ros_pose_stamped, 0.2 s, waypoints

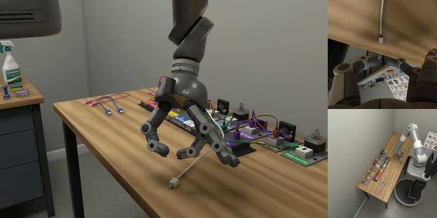R 289 -280 75, -40 -26 -88, 40 -91 8, 19, tips 0 -22 158, 30 122 159, 0 20 160, -30 124 157. Base. Camera -84 -749 378, 57 76 -31, 80 -60 -1
pose: {position: {x: 0.2890, y: -0.2797, z: 0.0748}, orientation: {x: 0.951, y: 0.190, z: -0.228, w: 0.089}}
gripper: {position: 0.0194}
thumb: {thumb_x: 0.0000, thumb_y: -0.0222, thumb_z: 0.1578}
index: {index_x: 0.0303, index_y: 0.1220, index_z: 0.1594}
middle: {middle_x: 0.0000, middle_y: 0.0205, middle_z: 0.1600}
ring: {ring_x: -0.0303, ring_y: 0.1243, ring_z: 0.1571}
base: {forward: 0.0000, left: 0.0000, turn_left: 0.000}

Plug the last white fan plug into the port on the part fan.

pose: {position: {x: 0.2890, y: -0.2799, z: 0.0748}, orientation: {x: 0.951, y: 0.190, z: -0.228, w: 0.089}}
gripper: {position: 0.0196}
thumb: {thumb_x: 0.0000, thumb_y: -0.0221, thumb_z: 0.1579}
index: {index_x: 0.0303, index_y: 0.1260, index_z: 0.1555}
middle: {middle_x: 0.0000, middle_y: 0.0206, middle_z: 0.1599}
ring: {ring_x: -0.0303, ring_y: 0.1243, ring_z: 0.1574}
